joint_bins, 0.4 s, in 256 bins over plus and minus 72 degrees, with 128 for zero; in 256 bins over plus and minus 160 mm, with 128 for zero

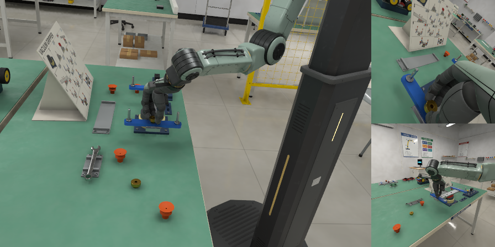R joints -95 16 78 -39 -98 93, 170 500 917, 3 -1 -100, 100 -5 3, 16, tips 14 38 148, 32 72 149, 8 74 149, -13 51 68. Torso joints 823. Base. Camera -645 1004 1432, 69 -54 -48, -56 -82 11

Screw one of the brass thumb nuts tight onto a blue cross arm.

128 135 117 130 119 145 0 130 129 127 128 128 128 128 128 128 128 128 128 128 128 128 128
